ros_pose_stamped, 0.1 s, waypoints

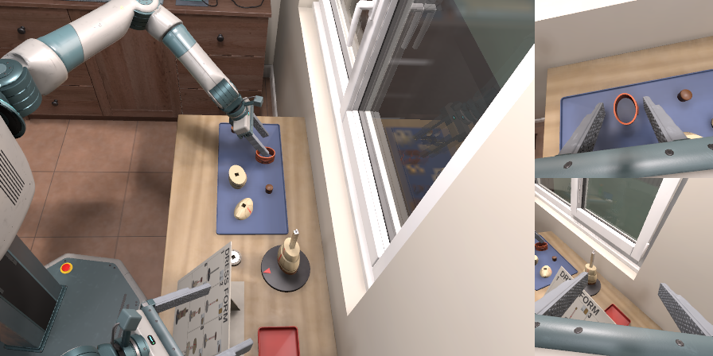R 629 -190 401, 71 55 -43, 67 -72 17, 128. L 664 504 90, 53 5 -85, 9 -100 0, 70. Base. Camera 666 -423 1189, 2 58 -81, 99 9 8
right_pose: {position: {x: 0.6290, y: -0.1896, z: 0.4006}, orientation: {x: -0.769, y: -0.350, z: -0.521, w: 0.124}}
right_gripper: {position: 0.1280}
left_pose: {position: {x: 0.6641, y: 0.5037, z: 0.0899}, orientation: {x: -0.960, y: -0.044, z: -0.277, w: 0.015}}
left_gripper: {position: 0.0700}
base: {forward: 0.0000, left: 0.0000, turn_left: 0.000}

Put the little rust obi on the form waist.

right_pose: {position: {x: 0.6289, y: -0.1899, z: 0.4007}, orientation: {x: -0.768, y: -0.351, z: -0.520, w: 0.127}}
left_pose: {position: {x: 0.6719, y: 0.5043, z: 0.0458}, orientation: {x: -0.960, y: -0.044, z: -0.277, w: 0.015}}
base: {forward: -0.0002, left: 0.0001, turn_left: 0.000}
